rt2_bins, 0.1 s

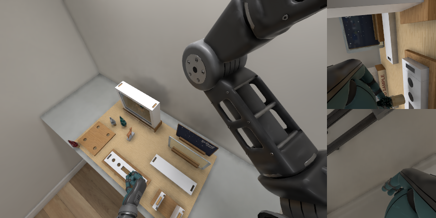R 303 -250 1040, 93 -5 36, -36 0 93, 96, tips 15 -12 123, 21 106 124, 4 106 125, -13 107 122. L 369 30 91, 87 6 -50, -7 100 0, 4, tips 15 -34 124, 16 -62 126, 7 -45 63, -10 -43 56. Base. Head -36 57. Camera 217 -41 767, 44 -32 -84, -58 -81 0

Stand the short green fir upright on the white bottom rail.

0 128 128 128 128 128 128 0 128 128 128 128 128 128 128 128 128 128 128 128 128 128 126 128 128 128 255 128 128 128 128 128 128 128 128 128 128 128 128 128 128 128 128 128
